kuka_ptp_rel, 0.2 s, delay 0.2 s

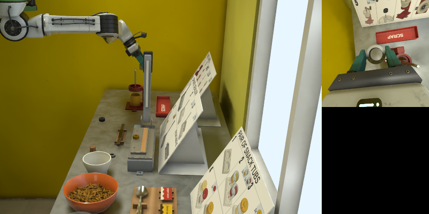R joints 20 90 -110 91 55 -79 -70, 993 124 212, 50 -27 -82, -48 -88 -1, 55. Torso joints 464. Base. Camera 25 -1682 790, 47 80 -38, 86 -50 2

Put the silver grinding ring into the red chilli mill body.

PTP_REL {A1 5.91, A2 1.96, A3 1.10, A4 9.17, A5 -0.49, A6 -1.28, A7 1.21}
GRIP(40.0)
